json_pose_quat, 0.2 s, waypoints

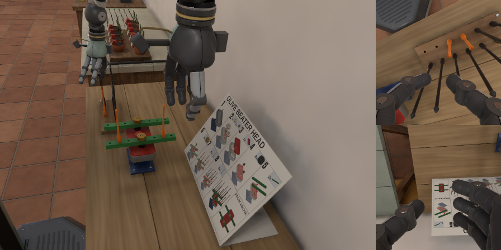R 504 -355 478, -1 1 -100, 0 100 1, 34, tips 0 -26 145, 23 25 147, 0 26 147, -23 25 147. L 360 288 229, -5 -7 -100, 49 87 -9, 17, tips 0 18 145, 23 -103 129, 0 -16 147, -23 -102 129. Base. Camera 356 -762 746, 29 76 -59, 95 -30 8
{"right": {"position": [0.504, -0.355, 0.478], "rotation": [0.003, -0.001, -1.000, -0.004], "gripper": 0.034, "thumb": [0.000, -0.026, 0.145], "index": [0.023, 0.025, 0.147], "middle": [0.000, 0.026, 0.147], "ring": [-0.023, 0.025, 0.147]}, "left": {"position": [0.360, 0.288, 0.229], "rotation": [0.016, -0.256, -0.966, 0.040], "gripper": 0.017, "thumb": [0.000, 0.018, 0.145], "index": [0.023, -0.103, 0.129], "middle": [0.000, -0.016, 0.147], "ring": [-0.023, -0.102, 0.129]}, "base": [0.000, 0.000, 0.000]}

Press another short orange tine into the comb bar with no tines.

{"right": {"rotation": [0.004, -0.001, -1.000, -0.005], "index": [0.023, 0.026, 0.147], "ring": [-0.023, 0.024, 0.147]}, "left": {"position": [0.361, 0.303, 0.184], "rotation": [0.015, -0.257, -0.966, 0.038], "thumb": [0.000, 0.019, 0.145], "index": [0.023, -0.103, 0.130], "middle": [0.000, -0.017, 0.147], "ring": [-0.023, -0.102, 0.130]}}
